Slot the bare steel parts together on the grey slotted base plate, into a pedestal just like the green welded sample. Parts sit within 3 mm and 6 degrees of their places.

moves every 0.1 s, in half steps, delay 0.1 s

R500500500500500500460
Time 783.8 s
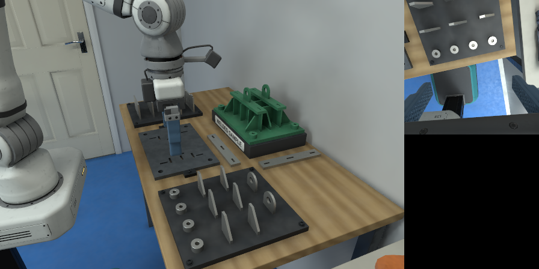C529 R482571373499600500521500402110e397485398

R505504494500498500460
R510512485500496500460
R523526469500492500460
R534538452500488500460
R536558447500486500462
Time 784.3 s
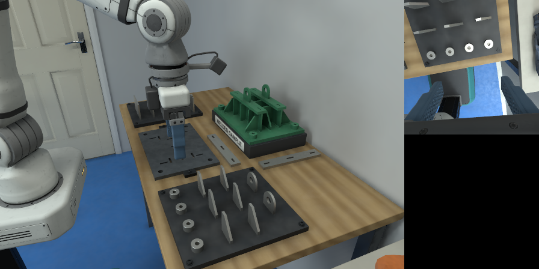C529 R487577366499600500528501404066e403487395

R534574452500488500500
R524586465498492499500
R516590477498494499500
R509590487
R505588491500498500500
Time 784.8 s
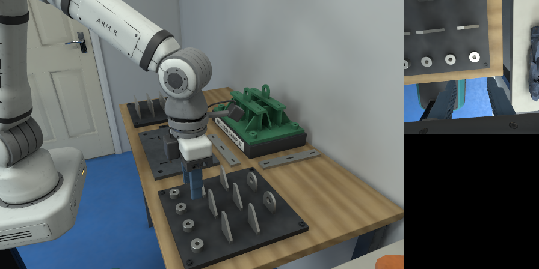C529 R492597359499600500534500406042e417492388

R504586493
R503584495
R502582496
R501580498
R500568500
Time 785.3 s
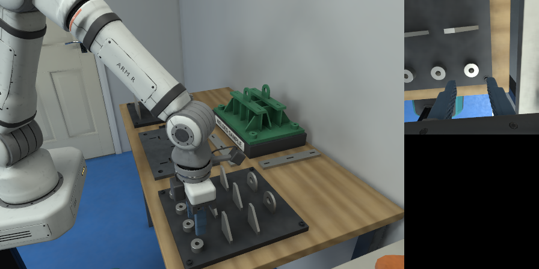C529 R492621358499600500534501406042e428499384

R500550500
R500528500499498497500
hold
R500502500500500500500
hold
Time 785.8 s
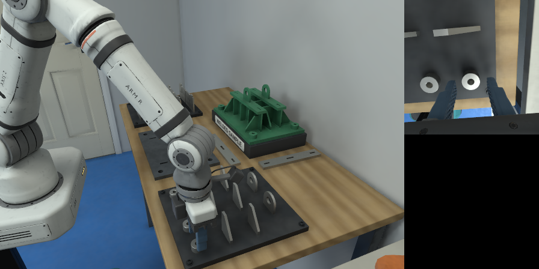C529 R492626358499600500535500406042e431502382

hold
R499506502
R497518501
R497528501
R497530501
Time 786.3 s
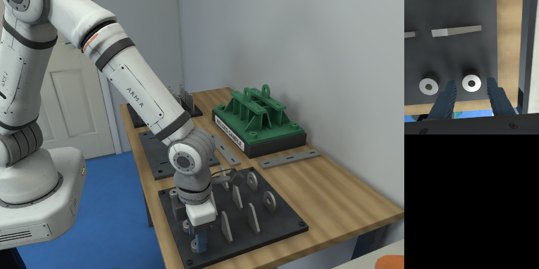C529 R492630358499600500535500406042e433503382

R499522502
hold
hold
R500498500500500500460
R498498499500500500460
R501500498500500500460
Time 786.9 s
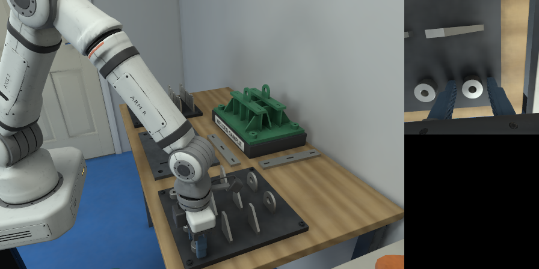C529 R492632359499600500535500406041e434504381

R500500500500500500463
R500500500
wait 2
R500498500
R500496500
R500490500
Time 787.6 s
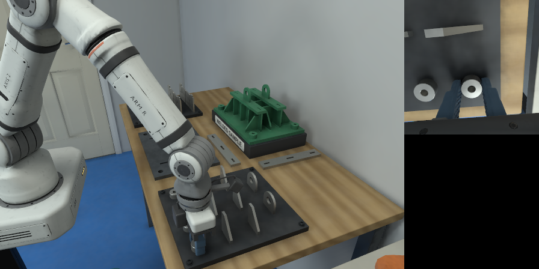C529 R492632358499600500535500406027e434504381

R500486500
R500482500
R500482500
R500484500
hold
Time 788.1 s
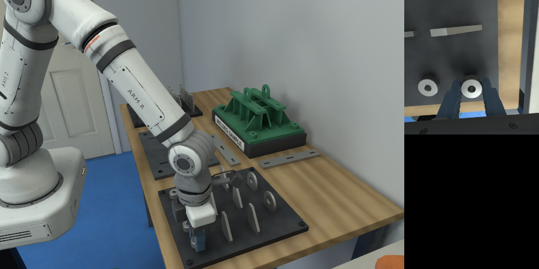C529 R492628358499600500535500406027e432502382

hold
hold
R499484502
R500466509
R502446530
R506438555
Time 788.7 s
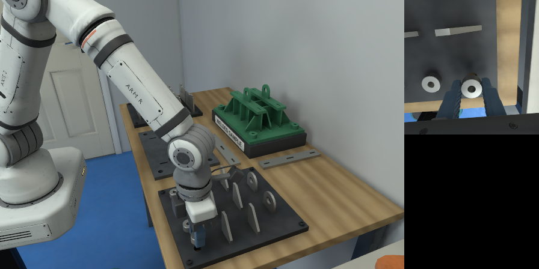C529 R492622361499600500535500406027e429500384

R509442579
R510454595
R512470605
R512478609
R512484612
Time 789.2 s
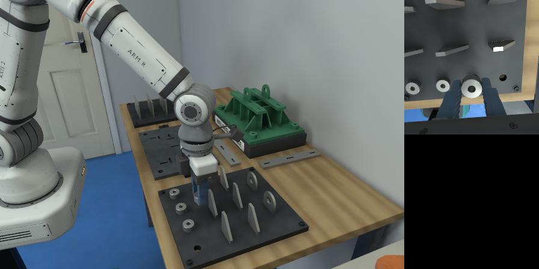C529 R494612382499600499535500406027e423495396

R512490614
R512494616
R513496619503500499500
R512500616
R512504614
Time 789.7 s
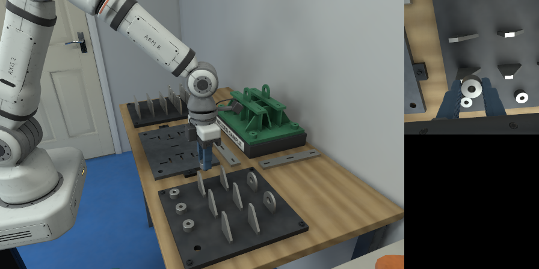C529 R498610414499600500535500406027e424495408

R512510609
R511516607
R510528599
R511540589
R508556572
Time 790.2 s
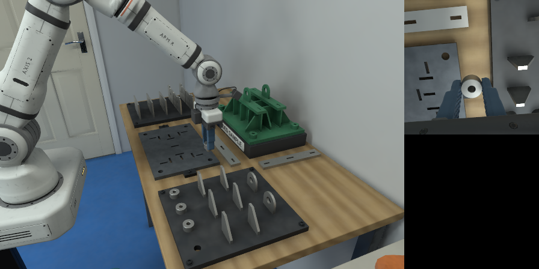C529 R501616440499600500535500406027e430500420

R504566554
R502558530
R502544514
R501524503
hold
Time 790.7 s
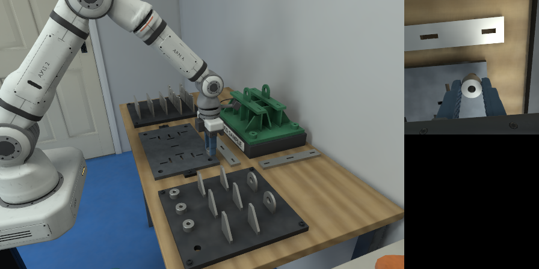C529 R501629448499600500535500406027e438506425

hold
R498498499
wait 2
R498500499
R497502496
R497504496
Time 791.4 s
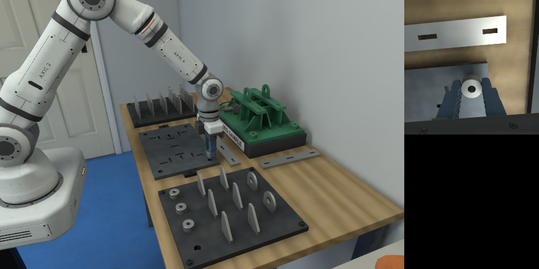C529 R501629448499600500535500406027e438506425

R498506499
R498506499
R498508499
R500510500
R500512500
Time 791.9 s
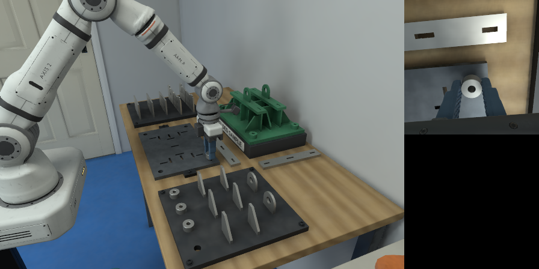C529 R501631448499600500535500406027e438507425

R500512500
R500510500
R500508500
hold
hold
R500500500
